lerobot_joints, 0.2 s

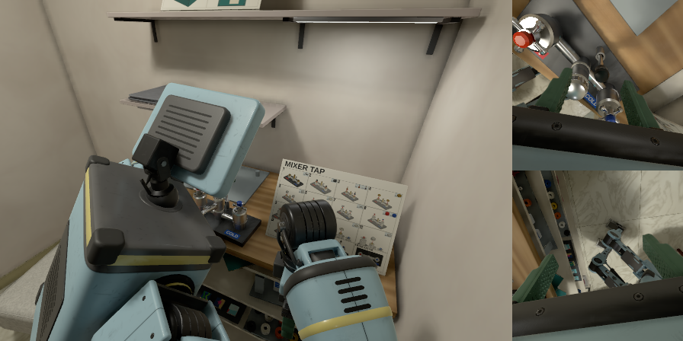R joints 156 72 -81 135 -52 110 -59, 299 -301 218, 0 0 -100, -77 -63 0, 110. L joints 140 56 -81 123 -68 104 -42, 398 240 179, 1 0 -100, 92 -40 1, 63. Torso joints 336. Base. Camera 80 -499 687, 46 73 -51, 85 -52 1
{"right_j1.pos": 155.6, "right_j2.pos": 72.0, "right_j3.pos": -81.3, "right_j4.pos": 134.7, "right_j5.pos": -52.0, "right_j6.pos": 110.0, "right_j7.pos": -58.8, "right_grip.pos": 100, "left_j1.pos": 140.3, "left_j2.pos": 55.8, "left_j3.pos": -80.6, "left_j4.pos": 123.1, "left_j5.pos": -67.6, "left_j6.pos": 104.2, "left_j7.pos": -42.4, "left_grip.pos": 57, "t1.pos": 335.9, "forward.pos": 0.0, "left.pos": 0.0, "turn_left.pos": 0.0}

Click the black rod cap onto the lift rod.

{"right_j1.pos": 155.6, "right_j2.pos": 72.1, "right_j3.pos": -81.2, "right_j4.pos": 134.8, "right_j5.pos": -52.0, "right_j6.pos": 109.9, "right_j7.pos": -58.8, "right_grip.pos": 100, "left_j1.pos": 143.7, "left_j2.pos": 56.7, "left_j3.pos": -77.5, "left_j4.pos": 125.6, "left_j5.pos": -61.7, "left_j6.pos": 106.8, "left_j7.pos": -38.9, "left_grip.pos": 72, "t1.pos": 335.9, "forward.pos": 0.0, "left.pos": 0.0, "turn_left.pos": 0.0}
